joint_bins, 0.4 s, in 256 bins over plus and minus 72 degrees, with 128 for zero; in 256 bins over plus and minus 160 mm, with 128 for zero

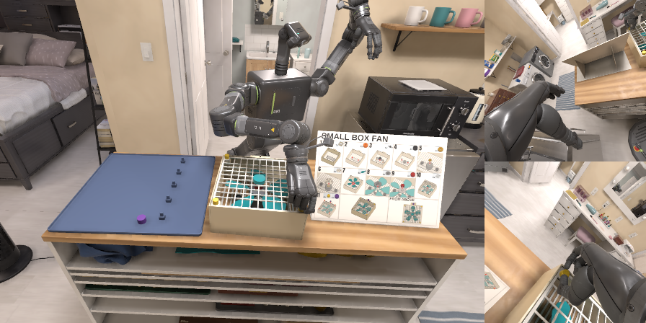R joints 96 35 -78 62 61 -74 41, 691 -288 118, 0 0 -100, 97 -24 0, 5, tips 17 32 107, 19 60 108, 7 45 63, -10 43 56, -22 42 51. L joints 18 136 47 104 134 -93 42, 261 238 442, 0 0 -100, -100 0 0, 96, tips 15 12 123, 21 -106 124, 4 -106 125, -13 -107 122, -28 -104 102. Torso joints 267. Base. Camera 1130 -682 640, -76 34 -55, 39 92 3

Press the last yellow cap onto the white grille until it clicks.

129 128 129 127 129 127 127 35 128 124 128 128 133 128 128 128 128 128 128 128 128 128 129 128 128 128 128 128 128 128 255 128 128 128 128 128 128 128 128 128 128 128 128 128 128 128 128 128 128 128
